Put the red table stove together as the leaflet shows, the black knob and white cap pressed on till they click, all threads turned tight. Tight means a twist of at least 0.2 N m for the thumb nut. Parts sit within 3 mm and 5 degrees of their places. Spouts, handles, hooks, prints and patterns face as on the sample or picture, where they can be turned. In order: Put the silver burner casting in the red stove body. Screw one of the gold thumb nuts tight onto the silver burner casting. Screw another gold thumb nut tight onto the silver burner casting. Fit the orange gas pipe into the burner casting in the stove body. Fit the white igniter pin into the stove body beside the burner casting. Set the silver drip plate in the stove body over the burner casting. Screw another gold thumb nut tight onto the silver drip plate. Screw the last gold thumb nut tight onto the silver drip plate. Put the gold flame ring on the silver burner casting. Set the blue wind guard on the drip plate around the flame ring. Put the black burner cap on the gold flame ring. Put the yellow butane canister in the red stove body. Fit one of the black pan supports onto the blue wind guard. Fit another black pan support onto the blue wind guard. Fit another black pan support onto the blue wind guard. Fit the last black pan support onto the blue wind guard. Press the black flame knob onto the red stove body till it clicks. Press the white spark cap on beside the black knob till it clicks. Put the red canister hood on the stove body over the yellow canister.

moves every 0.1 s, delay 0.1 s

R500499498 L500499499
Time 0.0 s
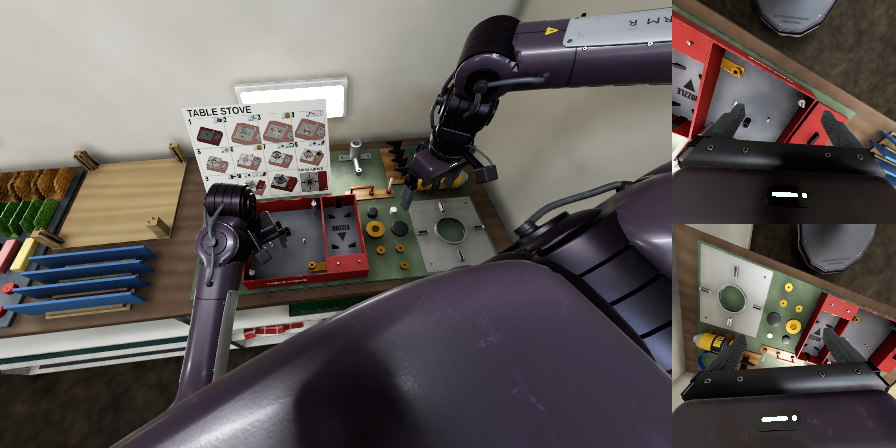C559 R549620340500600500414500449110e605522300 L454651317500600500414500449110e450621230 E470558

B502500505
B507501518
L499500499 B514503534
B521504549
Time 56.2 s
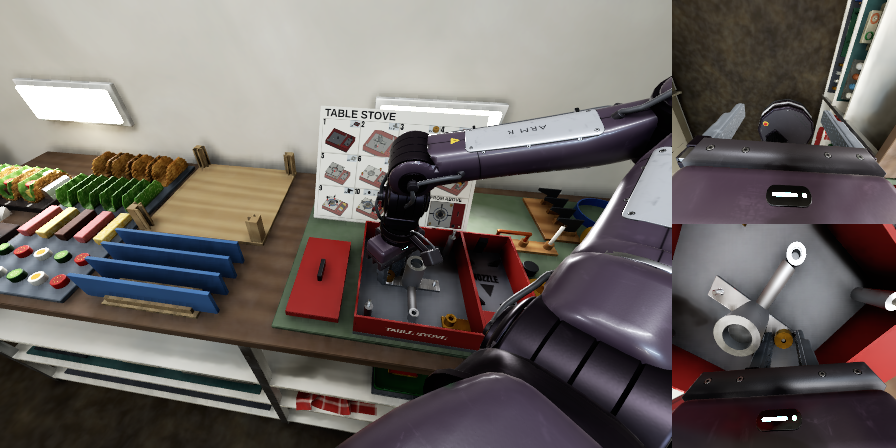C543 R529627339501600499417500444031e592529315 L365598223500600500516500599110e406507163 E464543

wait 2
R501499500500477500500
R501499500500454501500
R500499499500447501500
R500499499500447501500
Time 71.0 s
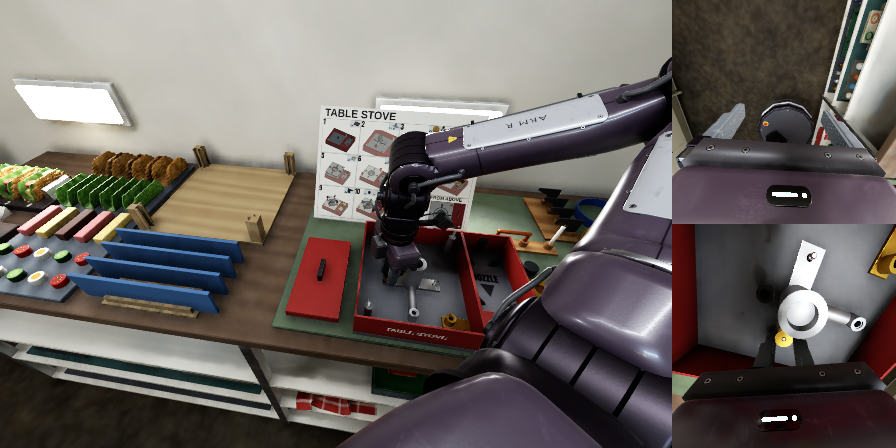C543 R529626339501600499513499401024e590523314 L365598223500600500516500599110e406507163 E464543

R501500499501555499500
R501500499501555499500
R501500499500551500510e503506501
R501500498500532500507
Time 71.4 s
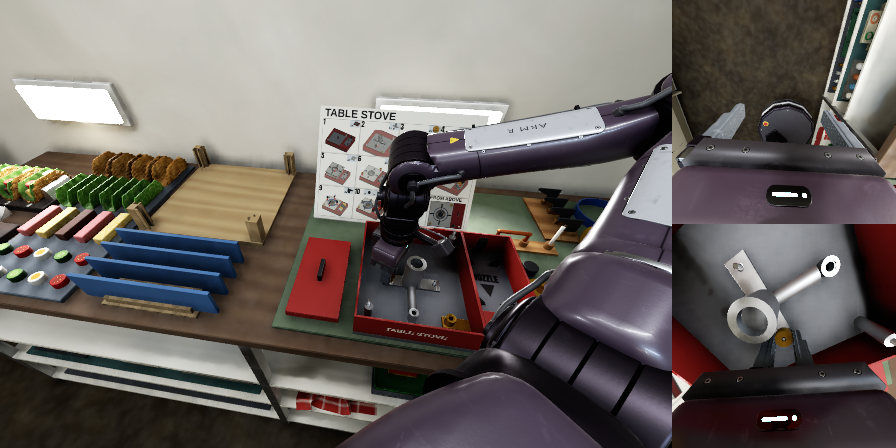C543 R529626339501600500435500424024e592528315 L365598223500600500516500599110e406507163 E464543

hold
R500500499500501500500
hold
R501499499
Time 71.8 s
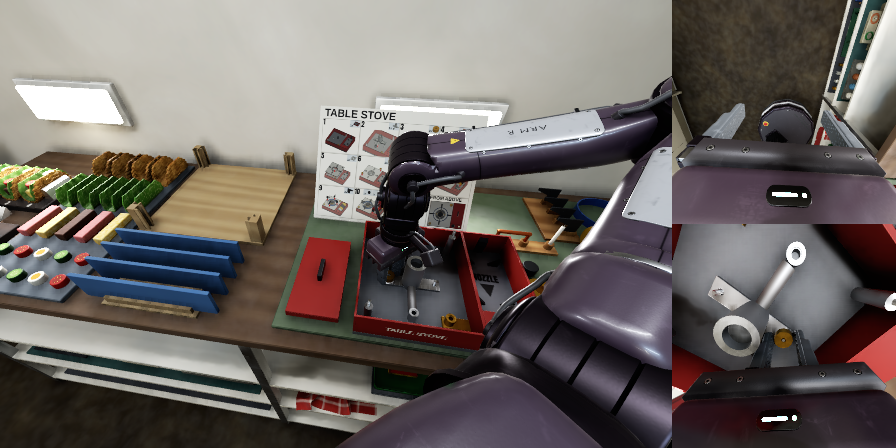C543 R529627339501600499417500444031e592529315 L365598223500600500516500599110e406507163 E464543

hold
hold
hold
R501499500500477500500
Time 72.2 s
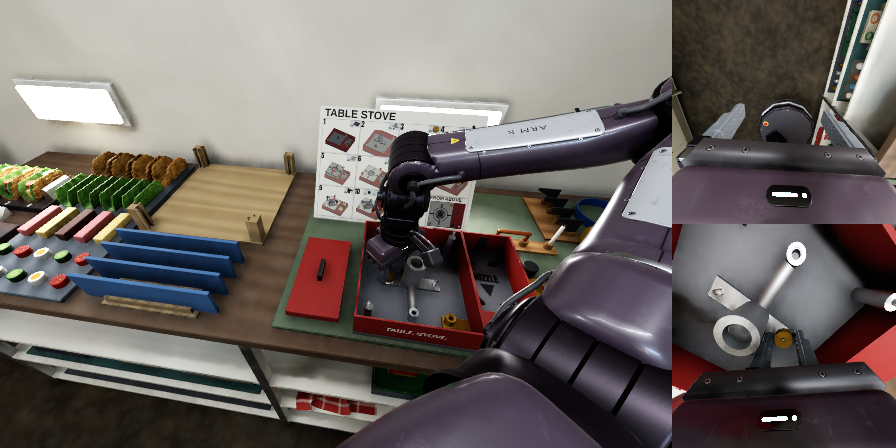C543 R529626339501600499417500444031e592529315 L365598223500600500516500599110e406507163 E464543

R501499500500455501500
R501500499500447501500
R500499499500446500500
R501499499500446500500
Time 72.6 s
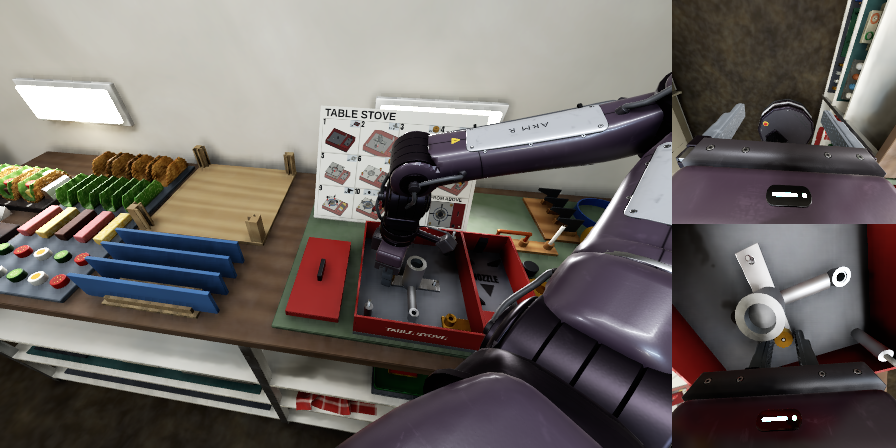C543 R529627339500600499467500405031e591527314 L365598223500600500516500599110e406507163 E464543

R501499500499447500500
R501499500500446500500
R501500499500450501469e492488499
R500500499500468501500
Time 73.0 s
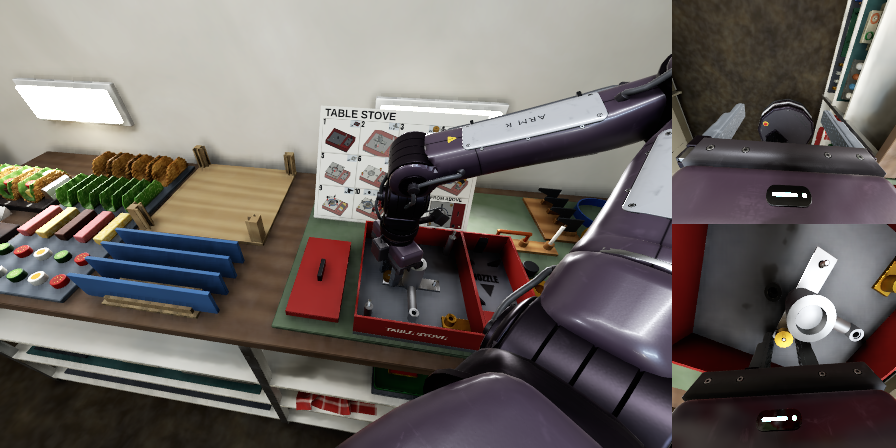C543 R529627339501600499547499411031e589522314 L365598223500600500516500599110e406507163 E464543

R501499500500488500500
R501499499500497500500
hold
hold
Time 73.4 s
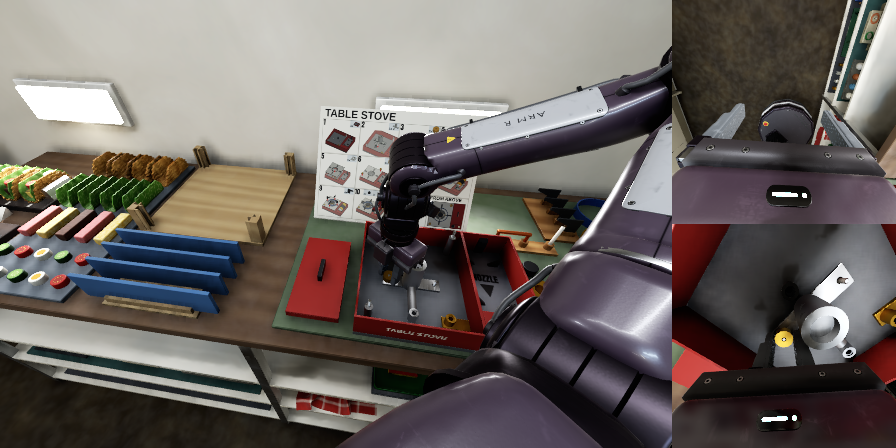C543 R529627339501600499563499423025e587520313 L365598223500600500516500599110e406507163 E464543

hold
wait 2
R501500499500514500500
R501500499500527500500
R501500499500533500500
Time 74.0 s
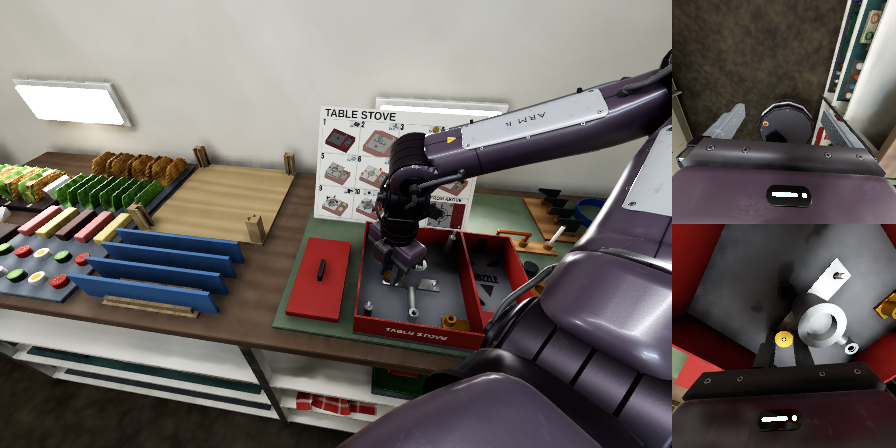C543 R529627339501600499553499415024e588520313 L365598223500600500516500599110e406507163 E464543

R501499499500495500500
hold
hold
hold
